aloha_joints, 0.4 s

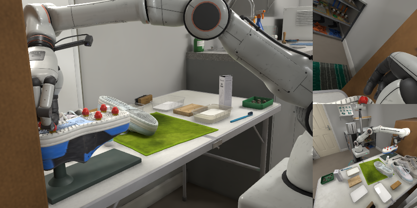R joints -32 45 50 -2 124 -151, 503 453 856, -10 7 -99, -78 62 12, 9, tips 25 45 154, 25 88 157, 9 62 105, -14 57 94, -30 55 85. Torso joints 282. Base. Camera -112 767 1072, 66 -71 -24, -74 -67 -3
[-0.561, 0.782, 0.874, -0.028, 2.163, -2.630, 0.06, 0.025, 0.045, 0.154, 0.025, 0.088, 0.157, 0.009, 0.062, 0.105, -0.014, 0.057, 0.094, -0.030, 0.055, 0.085, 0.282, 0.000, 0.000, 0.000]

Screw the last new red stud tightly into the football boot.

[-0.560, 0.782, 0.874, -0.029, 2.166, -2.628, 0.01, 0.024, 0.050, 0.155, 0.025, 0.083, 0.157, 0.009, 0.062, 0.104, -0.014, 0.058, 0.094, -0.030, 0.055, 0.085, 0.282, 0.000, 0.000, 0.000]
